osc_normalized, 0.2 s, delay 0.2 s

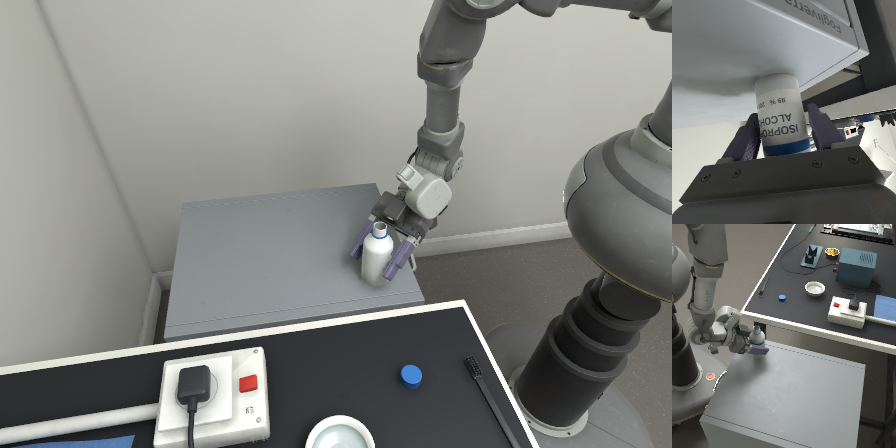R 400 285 -11, 10 81 -57, -99 14 2, 65. Camera 161 749 542, 42 -61 -67, -82 -57 1

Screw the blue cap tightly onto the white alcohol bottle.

[0.000, 0.000, 0.000, 0.000, 0.000, 0.000, -0.92]
